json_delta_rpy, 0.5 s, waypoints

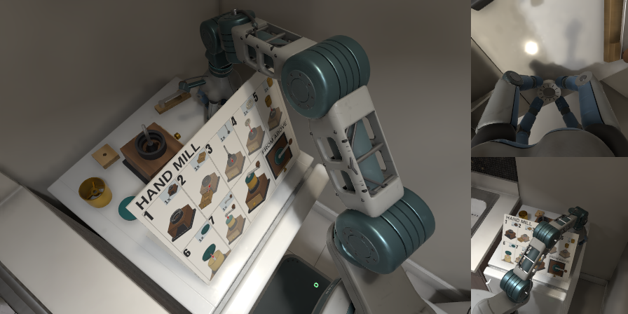R 650 -265 31, 1 0 -100, 25 -97 0, 40, tips 0 -30 157, 28 0 157, 0 29 157, -30 0 157. Base. Camera 335 161 696, 25 -42 -87, -82 -57 5

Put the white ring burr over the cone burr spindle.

{"arm": {"position": {"x": 23.3, "y": 65.9, "z": 123.9}, "rotation": {"roll": -0.3, "pitch": -3.2, "yaw": 8.5}, "grip": 0.16, "thumb": {"thumb_x": 0.0, "thumb_y": 4.0, "thumb_z": -1.2}, "index": {"index_x": -6.5, "index_y": 0.0, "index_z": -2.1}, "middle": {"middle_x": 0.0, "middle_y": -6.7, "middle_z": -2.2}, "ring": {"ring_x": 6.8, "ring_y": 0.0, "ring_z": -2.1}}}
